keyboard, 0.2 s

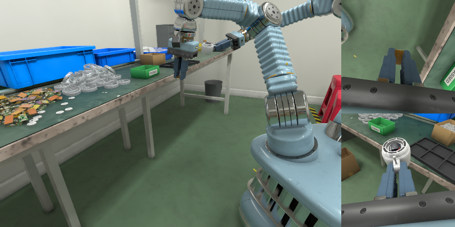R 221 86 970, -94 32 -13, -21 -21 95, 11. L 26 151 690, -14 98 15, -85 -19 48, 15. Camera 931, -2 40 91, 100 5 0

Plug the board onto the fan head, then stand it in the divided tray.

R> a28 f1 w1 x11 L> d2 r26 w34 e7 j1 x10
